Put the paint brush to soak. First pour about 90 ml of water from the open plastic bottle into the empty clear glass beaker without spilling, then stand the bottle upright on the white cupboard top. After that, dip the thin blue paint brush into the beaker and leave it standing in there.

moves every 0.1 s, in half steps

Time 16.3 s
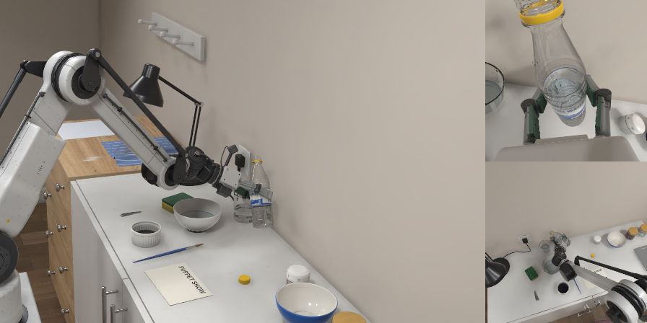C520 R529695698589544512537445425056e408593621

R500494500519500505500
R500496500
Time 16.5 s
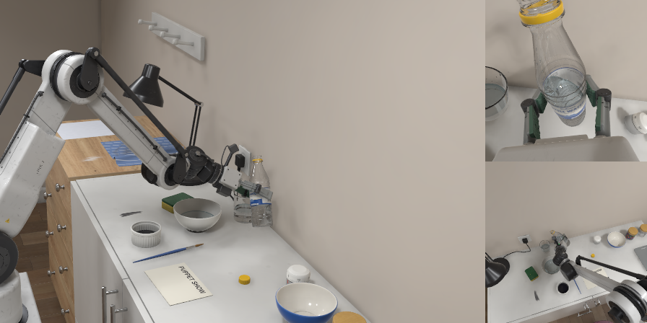C520 R529695698588544514538450422056e408592620

hold
hold
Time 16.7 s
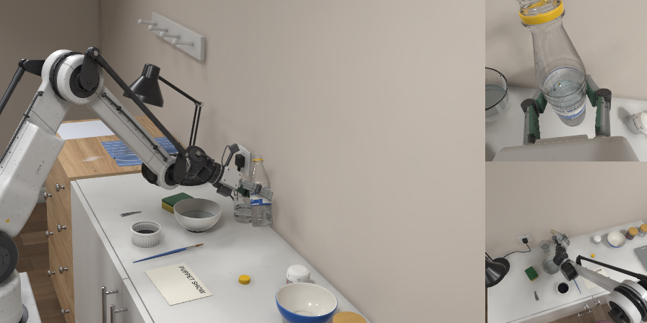C520 R529695698588545515538451422056e408592620

hold
hold
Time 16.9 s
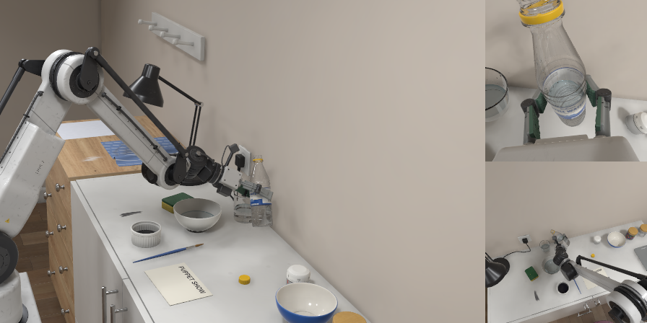C520 R529695698588545515538451422056e408592619

hold
hold
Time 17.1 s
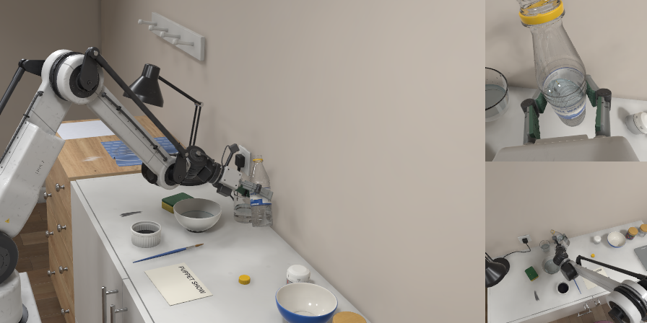C520 R529695698588545515538451422056e408592619

hold
hold
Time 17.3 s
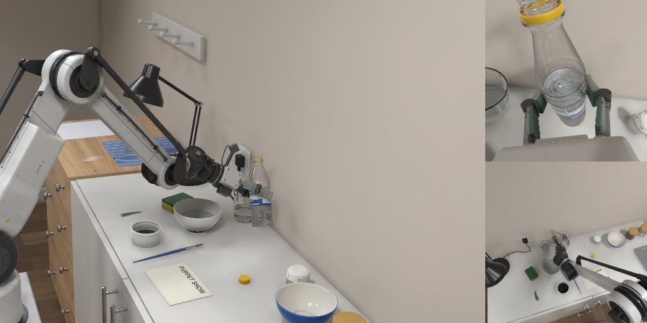C520 R529695698588545515538451422056e408592620

hold
hold
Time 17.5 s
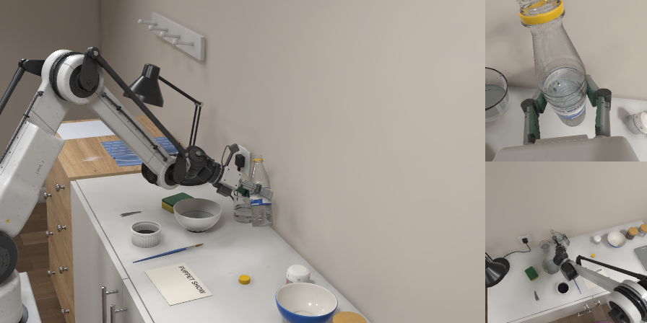C520 R529695698588545515538451422056e408592620

hold
R502500490504498501500
